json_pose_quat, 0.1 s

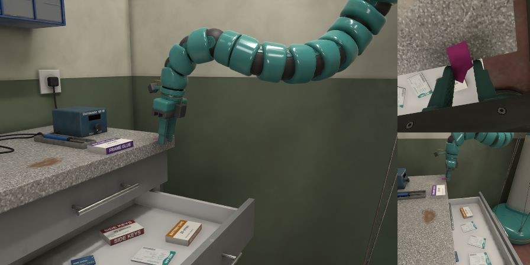R 646 -403 244, 14 -14 -98, -70 -71 0, 27. Camera 813 537 449, -27 -94 -19, -96 28 0
{"arm": {"position": [0.646, -0.403, 0.244], "rotation": [0.040, 0.920, -0.377, 0.094], "gripper": 0.027}}

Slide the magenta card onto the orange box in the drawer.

{"arm": {"position": [0.644, -0.400, 0.251], "rotation": [0.039, 0.920, -0.377, 0.098], "gripper": 0.026}}
